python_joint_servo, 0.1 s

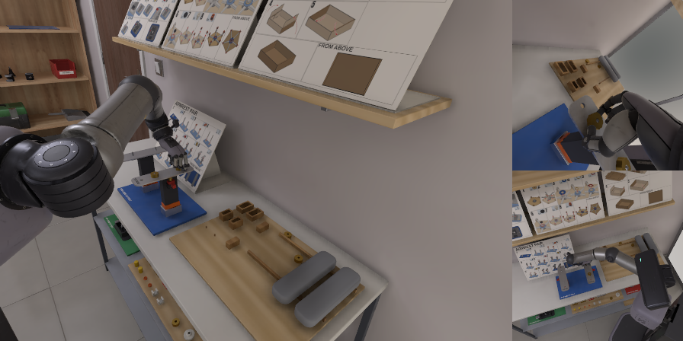R joints 108 -2 24 52 133 91 -30, 555 -137 170, 0 0 -100, -52 -85 0, 11, tips 15 23 91, 14 55 92, 6 38 53, -8 36 47. Torso joints 819. Base. Camera -292 -486 655, 88 9 -47, 13 -99 5
arm.servo_j([1.881, -0.028, 0.418, 0.914, 2.329, 1.589, -0.522])
arm.gripper.move(0.011)
arm.move_thumb(0.015, 0.023, 0.091)
arm.move_index(0.014, 0.055, 0.092)
arm.move_middle(0.006, 0.038, 0.053)
arm.move_ring(-0.008, 0.036, 0.047)
torso.move(0.819)
base.move(0.000, 0.000, 0.000)

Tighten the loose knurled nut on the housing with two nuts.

arm.servo_j([2.033, -0.011, 0.398, 1.238, 2.138, 1.316, -0.725])
arm.gripper.move(0.014)
arm.move_thumb(0.015, 0.021, 0.091)
arm.move_index(0.014, 0.057, 0.092)
arm.move_ring(-0.008, 0.035, 0.047)
